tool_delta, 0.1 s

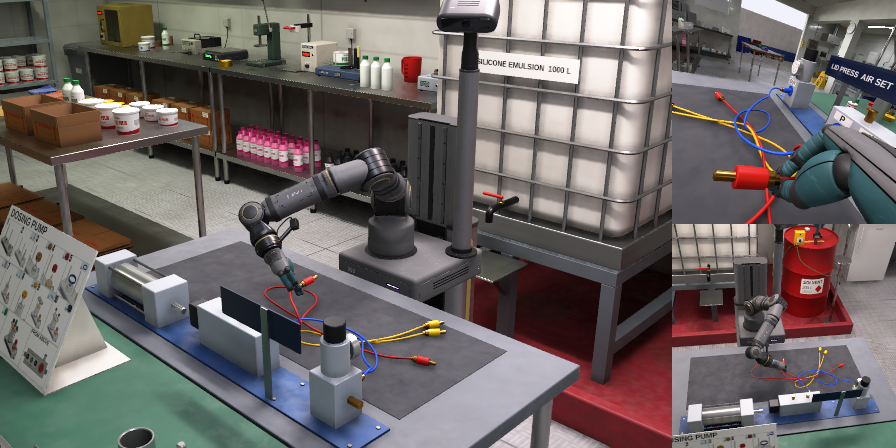R -97 744 1579, 51 85 -8, 3 -11 -99, 0, tips 8 39 103, 16 39 104, 5 37 55. Base. Camera 1696, -1 34 94, 100 2 0

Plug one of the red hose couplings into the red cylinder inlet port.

R488484492494500508500t506506498i501495498m500501498 B500500500
